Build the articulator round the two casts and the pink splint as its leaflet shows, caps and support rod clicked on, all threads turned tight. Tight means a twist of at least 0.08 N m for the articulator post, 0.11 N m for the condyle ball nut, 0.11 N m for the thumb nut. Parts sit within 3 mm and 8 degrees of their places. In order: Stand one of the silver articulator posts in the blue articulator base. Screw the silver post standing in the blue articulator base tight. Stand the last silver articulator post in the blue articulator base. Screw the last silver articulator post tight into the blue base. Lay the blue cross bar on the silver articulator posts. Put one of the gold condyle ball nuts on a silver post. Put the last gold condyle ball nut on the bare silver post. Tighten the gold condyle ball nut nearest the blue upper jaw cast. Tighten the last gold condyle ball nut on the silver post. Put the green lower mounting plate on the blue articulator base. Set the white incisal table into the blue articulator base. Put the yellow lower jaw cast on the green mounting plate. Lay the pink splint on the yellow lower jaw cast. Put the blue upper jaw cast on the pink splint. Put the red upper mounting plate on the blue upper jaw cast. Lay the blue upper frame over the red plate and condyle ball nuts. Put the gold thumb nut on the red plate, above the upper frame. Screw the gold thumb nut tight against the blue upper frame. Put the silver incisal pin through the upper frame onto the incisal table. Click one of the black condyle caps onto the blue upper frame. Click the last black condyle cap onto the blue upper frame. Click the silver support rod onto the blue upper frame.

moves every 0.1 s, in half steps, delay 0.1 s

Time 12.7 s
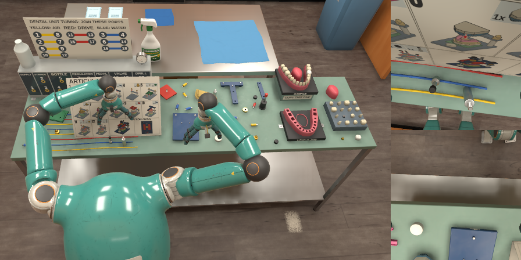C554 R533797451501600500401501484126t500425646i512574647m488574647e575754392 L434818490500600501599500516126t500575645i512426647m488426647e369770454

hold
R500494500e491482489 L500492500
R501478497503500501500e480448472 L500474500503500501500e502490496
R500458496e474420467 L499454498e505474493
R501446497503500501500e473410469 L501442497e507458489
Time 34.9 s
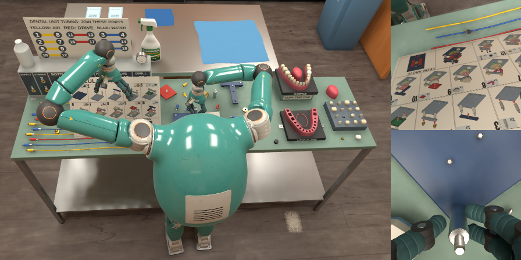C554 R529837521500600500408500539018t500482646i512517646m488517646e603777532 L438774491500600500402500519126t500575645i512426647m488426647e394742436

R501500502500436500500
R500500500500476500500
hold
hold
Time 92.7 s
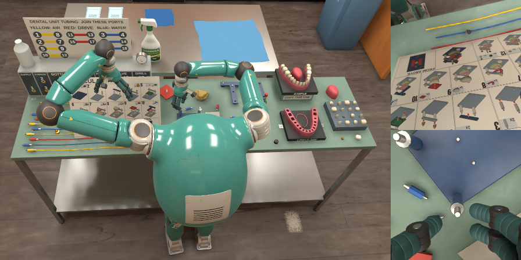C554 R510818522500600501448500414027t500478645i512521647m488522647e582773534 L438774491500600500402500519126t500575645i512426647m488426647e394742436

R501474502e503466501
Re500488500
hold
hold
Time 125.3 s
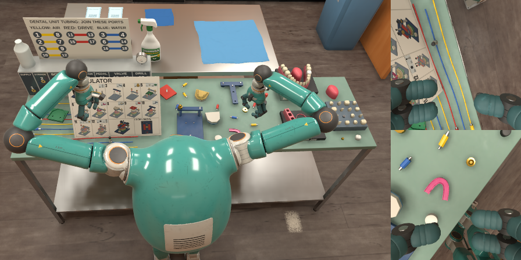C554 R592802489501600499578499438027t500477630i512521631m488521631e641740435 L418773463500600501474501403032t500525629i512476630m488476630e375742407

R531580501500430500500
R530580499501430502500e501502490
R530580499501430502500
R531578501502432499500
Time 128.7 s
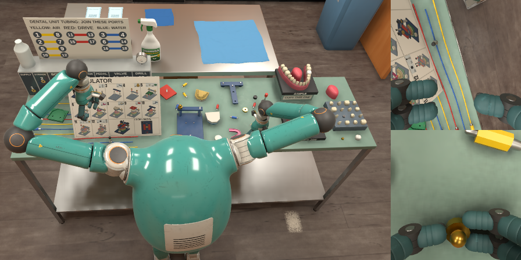C554 R604846491500600500592500540013t500484628i512513630m488515630e643748442 L418773463500600501474501403032t500525629i512476630m488476630e375742407

R417460540500478500500t500508497
R405466547500476500500m500491496
R401472548500476500500e476558595
R401472548500474500500t500507497i500494498m500492497
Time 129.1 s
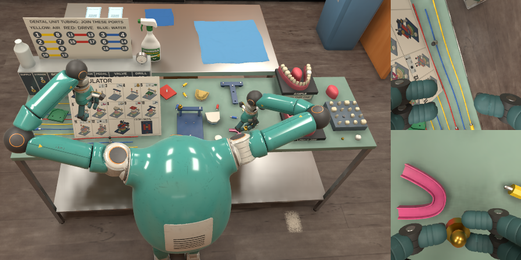C554 R586838500499600500584500554013t500484629i512513630m488515630e641759458 L418773463500600501474501403032t500525629i512476630m488476630e375742407

R399470549500474500500t500506497
R401470548500476500500t500506498i500495498m500493497
R401472545500476500500t500505498i500496498m500494497
R401472548500476500500t500504498i500497498
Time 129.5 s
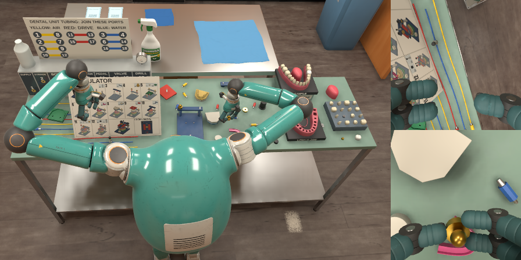C554 R562831511500600500571500571013t500484629i512513630m488514631e629769479 L418773463500600501474501403032t500525629i512476630m488476630e375743407

R402472547500476500500m500495497
R409474543502476499500t500503499i500498499
R429480533503482501500e434500545
R448486523501488502500
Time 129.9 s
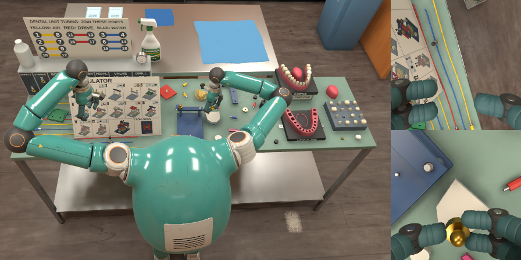C554 R543825521500600500558500581013t500484629i512513630m488514631e612772493 L418773463500600501474501403032t500525629i512476630m488476630e375742407

R475492512500494500500
hold
hold
R502500499501500502500
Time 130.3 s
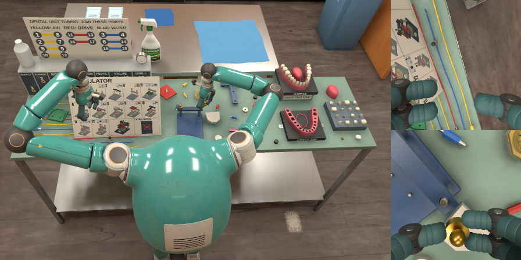C554 R540824522500600500556500583013t500483629i512513630m488514631e609771495 L418773463500600501474501403032t500525629i512476630m488476630e375742407

hold
R500500500500492500500
R493502500500454500500
R488504500500414500500
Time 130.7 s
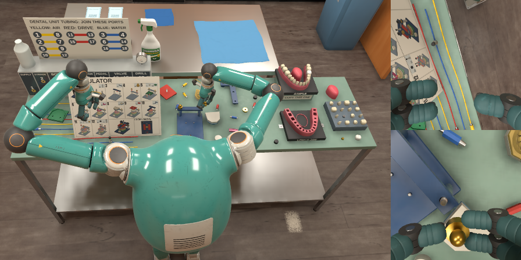C554 R539824522500600500544500590013t500483629i512513630m488514631e608772495 L418773463500600501474501403032t500525629i512476630m488476630e375742407

R486504499500394500500
R486504499500390500500
R487504498500390500500
R489506497500394500500
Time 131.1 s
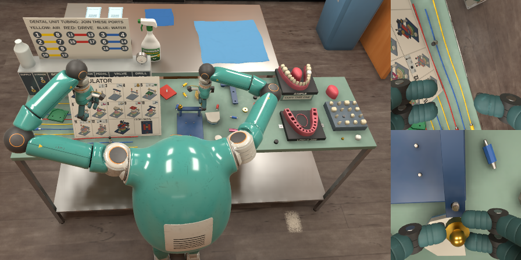C554 R537825522500600500476500597013t500483629i512513631m488514631e606773497 L418773463500600501474501403032t500525629i512476630m488476630e375742407

R490514499500416500500
R491518500500444500500
R496512500500472500500
R497504499t500503499
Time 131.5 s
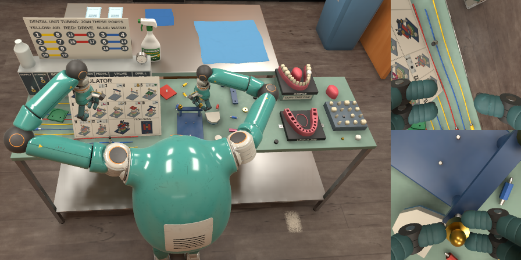C554 R535828522500600500429500571013t500483629i512513631m488514631e604775497 L418773463500600501474501403032t500525629i512476630m488476630e375742407

hold
hold
R500504500
R500508500
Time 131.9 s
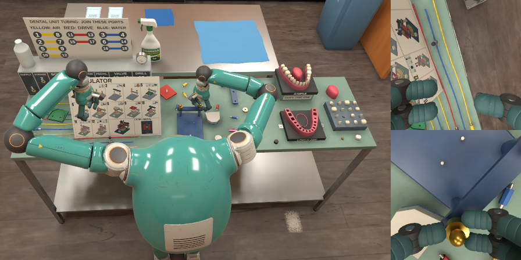C554 R534829522500600500428500570013t500483630i512513631m488514631e604775497 L418773463500600501474501403032t500525629i512476630m488476630e375742407

R500510500
R500510500
hold
hold
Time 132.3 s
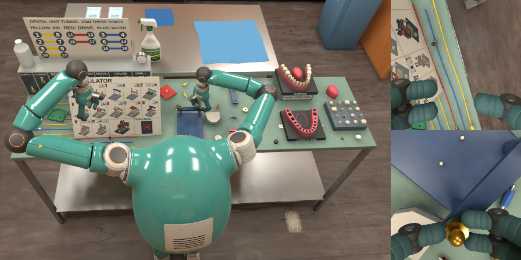C554 R534830522500600500428500570014t500483630i512513630m488514630e604776497 L418773463500600501474501403032t500525629i512476630m488476630e375742407

Rt500504498
Ri500498499
R502504499500504500500t500505498
R502504499500522500500i500497499
R502502499500548500500m500494497e502494499
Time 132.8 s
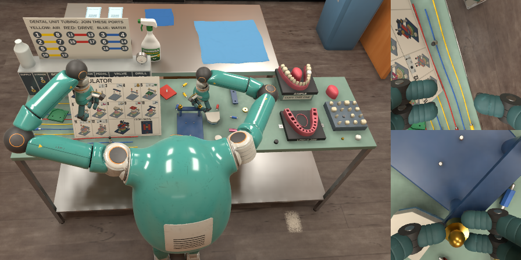C554 R534830522500600501433500574013t500483629i512513630m488514630e605776497 L418773463500600501474501403032t500525629i512476630m488476630e375742407

R502502499498578501500
R502502499498598501500
R502502499500608500500
R501502497500612500500
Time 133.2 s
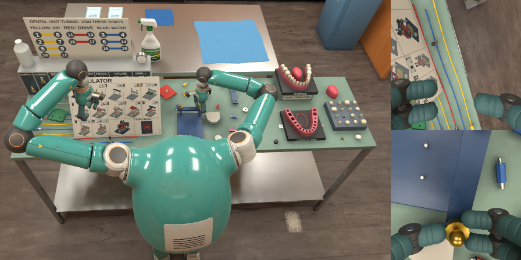C554 R534830522499600501493499600013t500483629i512513630m488514630e605776497 L418773463500600501474501403032t500525629i512476630m488476630e375742407

R499502498500612500500
R499502498498612501500
R499502498498610501500
R499502498498610501500
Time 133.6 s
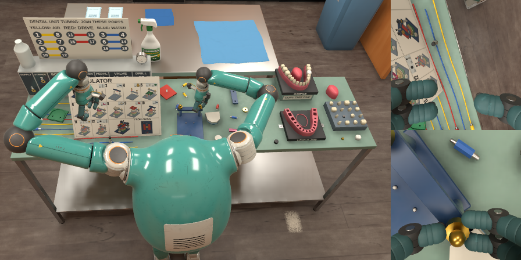C554 R534830522499600501569500573013t500483630i512513630m488515630e605776497 L418773463500600501474501403032t500525629i512476630m488476630e375742407

R499502498499610498500e498496501
R499502498499610498500
R499502498500610500500
R499502498499610503500
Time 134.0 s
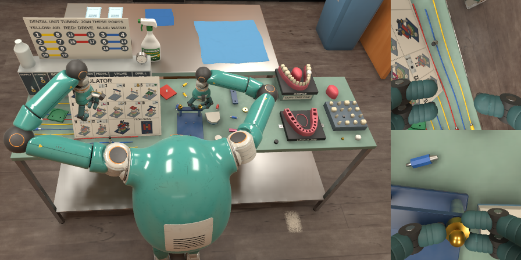C554 R534830522500600501600500500013t500483630i512513630m488515630e604776497 L418773463500600501474501403032t500525629i512476630m488476630e375742407

R498502501498610501500
R498502501498612501500
R498502501500612500500
R500502500500610500500
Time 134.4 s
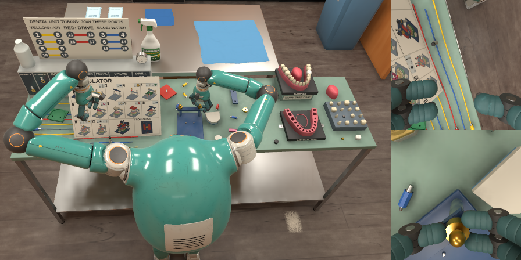C554 R534830522500600500561500420013t500483630i512513630m488515630e604777497 L418773463500600501474501403032t500525629i512476630m488476630e375742407

R500502500500610500500
R500502500500610500500e500496500
R500502500500610500500
R501502502500610500500
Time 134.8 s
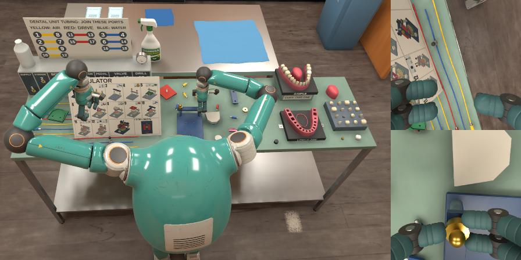C554 R535830522500600500494500400013t500483630i512513630m488515630e605777497 L418773463500600501474501403032t500525629i512476630m488476630e375742407

R501502502500610500500
R501502502500610500500
R501502502500610500500
R500502500500612500500
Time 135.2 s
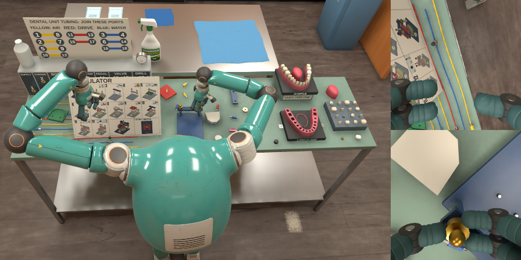C554 R535830522500600500423500436013t500483630i512513630m488515630e605778497 L418773463500600501474501403032t500525629i512476630m488476630e375742407

R502502499500612500500
R502502499500604500500
R503502501500564500500
R503502501500524500500
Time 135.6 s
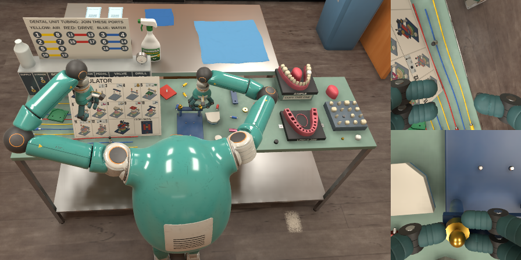C554 R535830522500600500400500500013t500483630i512513630m488515630e605779497 L418773463500600501474501403032t500525629i512476630m488476630e375742407

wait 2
Rt500503499i500498499m500495498
Rt500501500i500499500m500498500
Rt500499500i500501500m500501500
Rt500498500i500502500m500502500
Rt500496500i500504500m500504500
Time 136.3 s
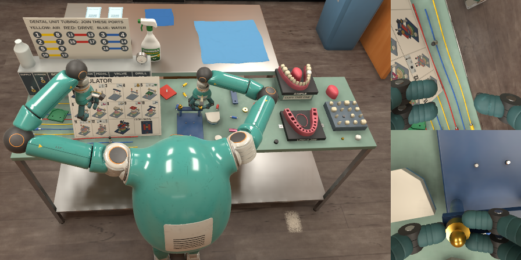C554 R535831522500600500400500501017t500482630i512515630m488516631e605779497 L418773463500600501474501403032t500525629i512476630m488476630e375742407

Rt500495500i500505500m500504500
Rt500494500i500510500m500508500
R500494500m500506500
R498468501i500505500m500504500
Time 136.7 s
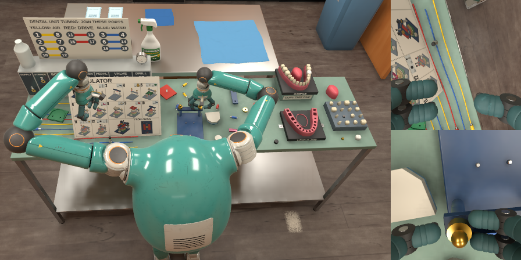C554 R535830522500600500400500501030t500476630i512524631m488523631e605779497 L418773463500600501474501403032t500525629i512476630m488476630e375742407

R498440501
R500432500
R500444500e497464502
R500466500
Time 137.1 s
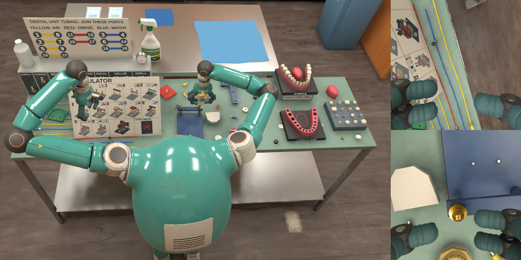C554 R535818522500600501400500501031t500475630i512524631m488524631e604772497 L418773463500600501474501403032t500525629i512476630m488476630e375742407

hold
hold
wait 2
Rt500494506i500505506m500506506
Rt500480515i500521515m500521515
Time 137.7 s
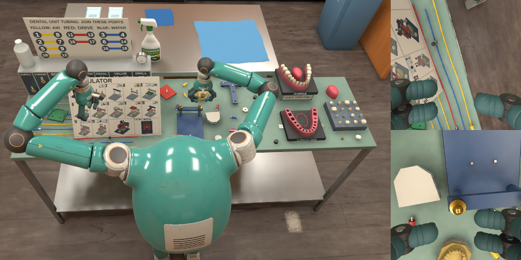C554 R535816522500600500400500501034t500474631i512525632m488525632e604771497 L418773463500600501474501403032t500525629i512476630m488476630e375742407

Rt500461516i500538516m500539516
Rt500462510i500543509m500542509
Rt500469502i500530502
Rt500483499i500515499m500515499
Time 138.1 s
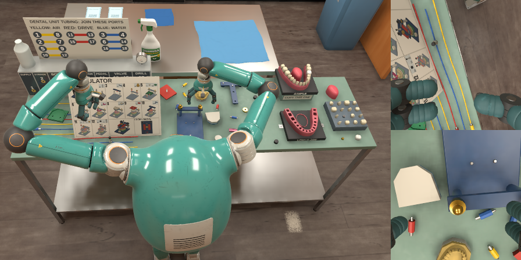C554 R535816522500600500400500501119t500433647i512569647m488569647e604771497 L418773463500600501474501403032t500525629i512476630m488476630e375742407

hold
Rt500498499m500502500
R500500500500492500500t500504500i500496500m500496500
R500500500500456500500t500512500i500488500m500488500
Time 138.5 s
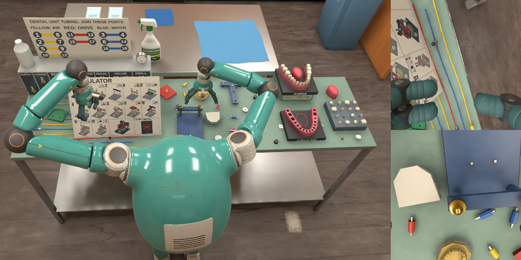C554 R535816522500600500400500495126t500427646i512571647m488571647e604771497 L418773463500600501474501403032t500525629i512476630m488476630e375742407

R500500500500418500500t500512500
R500500500500398500500t500510499i500489499m500490499
R498502501500394500500t500507499i500489499m500490499
R498502501500394500500t500505500i500489500m500489500
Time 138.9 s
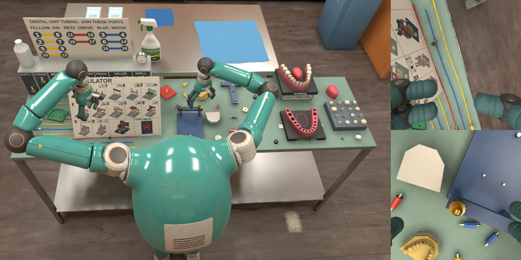C554 R535816522500600500423500436102t500440646i512558646m488559647e604772497 L418773463500600501474501403032t500525629i512476630m488476630e375742407

R500500500500394500500t500505500i500488500m500488500
R500500500500394500500t500506500i500487500m500487500
R500502500500394500500t500508500i500488500m500488500
R500502500500394500500t500508500i500488500m500488500
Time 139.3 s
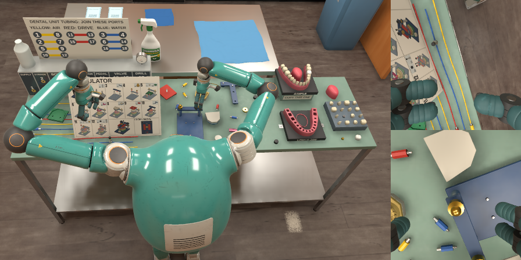C554 R535816522500600500501500400078t500448646i512542646m488543647e604772497 L418773463500600501474501403032t500525629i512476630m488476630e375742407

R500500500500394500500t500509500i500488500m500488500
R500500500501394502500t500509500i500488500m500488500
R500500500501394502500t500509500i500488500m500488500
R500500500500394500500t500509500i500488500m500488500
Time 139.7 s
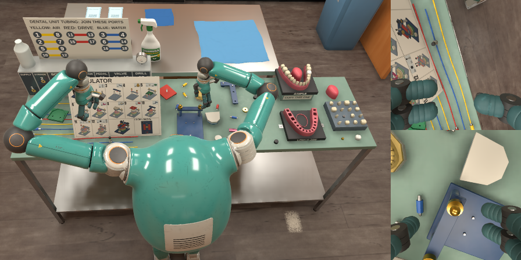C554 R535816522499600500564500423056t500457646i512530647m488531647e604773497 L418773463500600501474501403032t500525629i512476630m488476630e375742407

R499500498500394500500t500511500i500488500m500488500
R500500500500394500500t500512500i500495500m500495500
R500502500501394502500t500512500i500495500m500495500
R498502501501394502500t500513500m500497500
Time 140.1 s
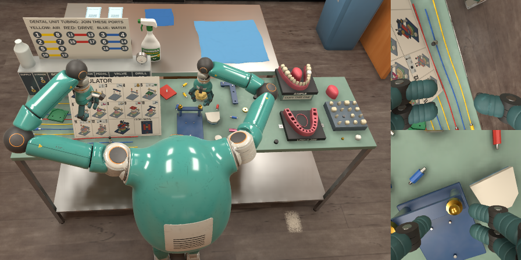C554 R535817522499600500600501501032t500472646i512520647m488521647e604774498 L418773463500600501474501403032t500525629i512476630m488476630e375742407

R500500500500394500500t500502500
R500500500500394500500t500506498i500494498m500493498
R500500500500394500500t500502500i500499500m500499500
R500500500501396502500t500509498i500496499m500496499
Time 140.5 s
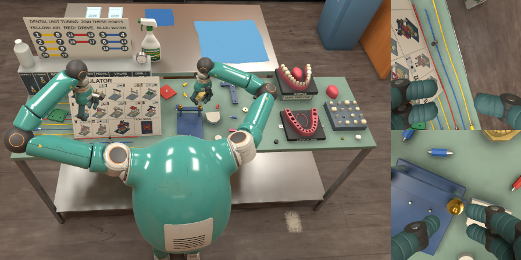C554 R535817522500600500570500571021t500478645i512516646m488516646e603774498 L418773463500600501474501403032t500525629i512476630m488476630e375742407

R500500500501396502500t500502501i500502501m500502501
R500500500500394500500t500503499i500499500m500499500
R500502500500394500500t500499501i500503501m500502501
R500500500500394500500
